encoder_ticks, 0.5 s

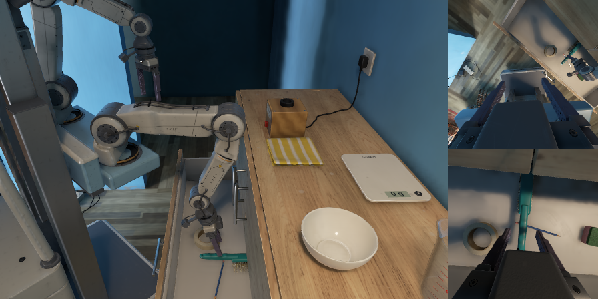R joints 49 81 125 -1 -40 -3, 479 -408 121, 18 -18 -97, -71 -71 0, 55. L joints -41 2 117 0 61 41, 521 -21 593, 0 0 -100, 0 -100 0, 80. Torso joints 525. Camera -102 -975 1045, 62 58 -53, 68 -73 0
2607,2969,3466,2031,1589,2015,55,1586,2065,3381,2049,2745,2510,80,525

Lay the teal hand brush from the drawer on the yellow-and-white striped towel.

2607,3013,3415,2030,1595,2015,55,1586,2066,3381,2049,2745,2510,80,525
